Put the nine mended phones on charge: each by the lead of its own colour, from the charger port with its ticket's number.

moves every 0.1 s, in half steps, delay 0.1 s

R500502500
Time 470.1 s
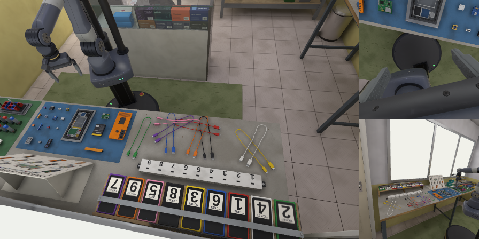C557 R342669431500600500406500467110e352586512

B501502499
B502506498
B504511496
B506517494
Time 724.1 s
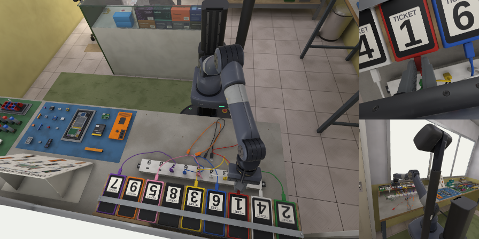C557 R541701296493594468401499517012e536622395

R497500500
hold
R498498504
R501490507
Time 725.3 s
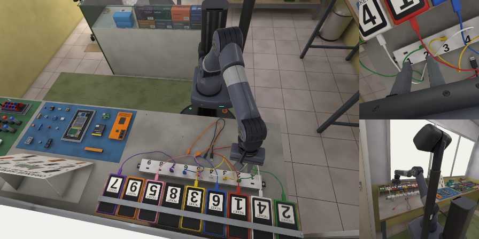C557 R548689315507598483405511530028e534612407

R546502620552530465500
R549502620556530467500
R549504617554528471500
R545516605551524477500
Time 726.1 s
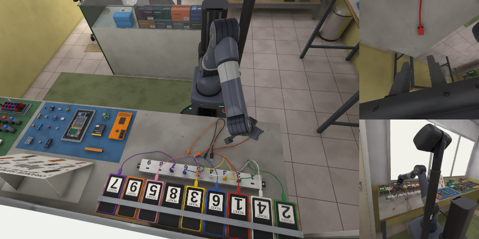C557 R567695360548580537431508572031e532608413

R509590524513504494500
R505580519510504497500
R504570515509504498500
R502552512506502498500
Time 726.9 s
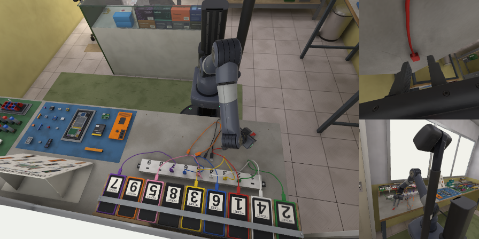C557 R570721367554571546435500576031e533618399

hold
R505506503500502500500
R514512504500506500500
R521516506500508500500
R523518509500508500500
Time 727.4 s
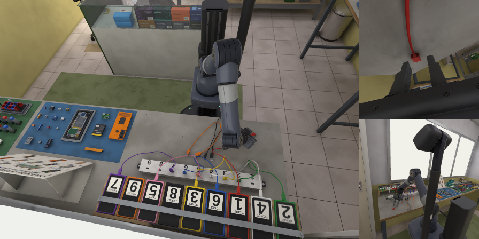C557 R572722367555571545437500578031e534619399

R520518512
R512512511500502500500
R504506505
hold
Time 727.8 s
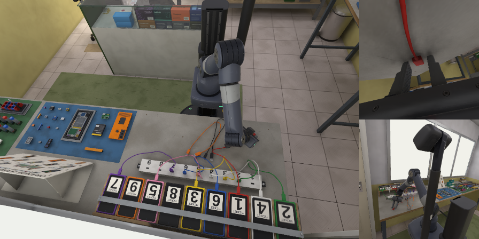C557 R576725369556571543440500580031e536619398

hold
R500500503500500500469
hold
hold
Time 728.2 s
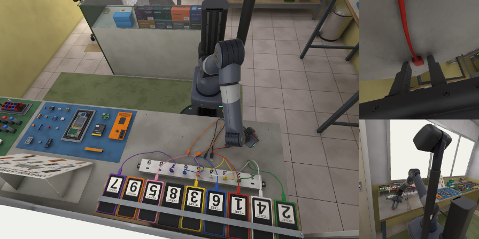C557 R576725369556571543440500580027e536619398

hold
hold
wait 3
R498494501
R498484501498500501500
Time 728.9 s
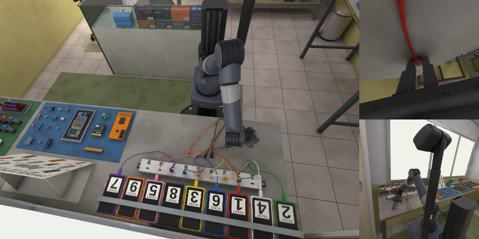C557 R576725369556571543440500580015e536619398

R499468498494500502500
R500452497485498504500
R502436496474498509500
R502424493460496514500
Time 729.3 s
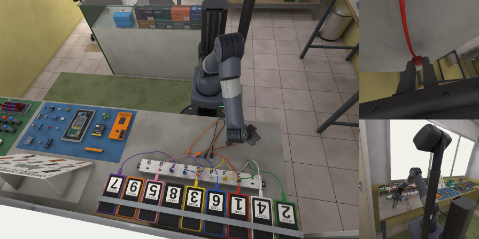C557 R576718369555574539440503580015e536614404

R504416486448496522500
R502414477441494525500
R500412462436490529500
R496416441436488532500
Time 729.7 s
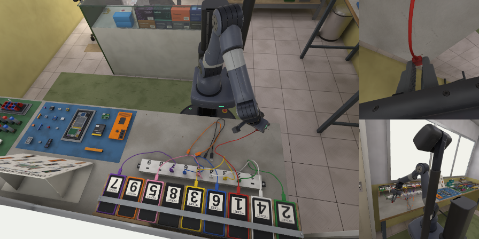C557 R577701365541590510435522573015e535601428

R491424417437486536500
R486430401438486538500
R484438395444486538500
R478450391449484539500
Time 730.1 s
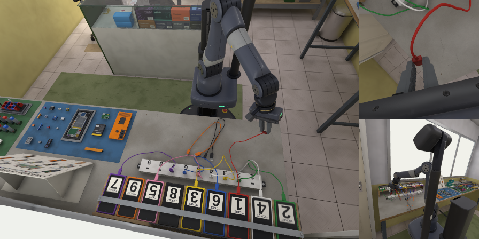C557 R576683348518593469421532552015e535598440

R471474392458484537500
R464496393465484536500
R454522393474484532500
R448544398483484530500
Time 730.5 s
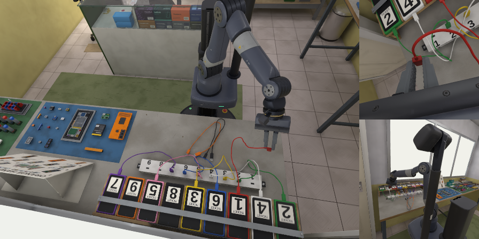C557 R570676325499581441408522532015e539600433

R452562416487486526500
R463574442491490520500
R479584471494492515500
R488590492496494511500
